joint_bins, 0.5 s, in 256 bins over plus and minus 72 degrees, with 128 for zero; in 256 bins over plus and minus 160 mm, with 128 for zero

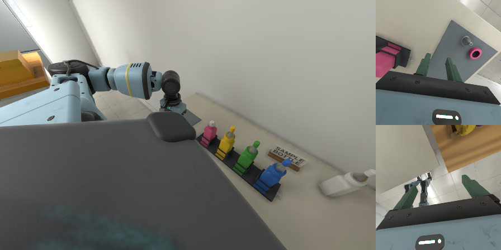R joints 124 80 -87 129 -79 100 -130, 352 -363 251, 0 -1 -100, 0 -100 1, 110. L joints 122 100 -109 126 83 -84 52, 306 475 119, -1 1 -100, -42 91 1, 38. Torso joints 445. Base. Head 58 47. Camera 134 68 558, 36 59 -73, 85 -52 0

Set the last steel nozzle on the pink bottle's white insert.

126 128 129 128 127 128 128 255 128 154 119 124 119 134 113 89 129 128 128 128 128 128
